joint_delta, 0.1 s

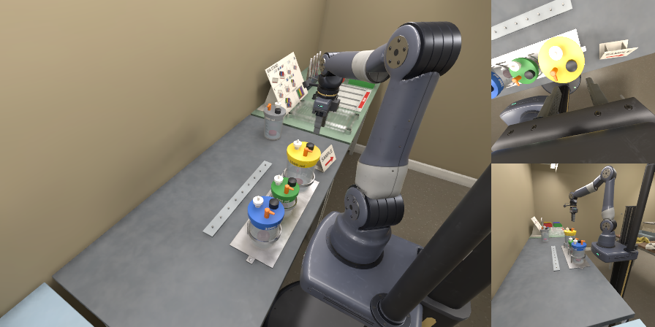R joints 50 13 93 0 73 -50, 298 -280 1149, 0 0 -100, 0 -100 0, 51. Torso joints 582. Base. Camera 114 561 1636, 39 -67 -63, -86 -52 2

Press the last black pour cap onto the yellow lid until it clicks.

R512486504500510488540
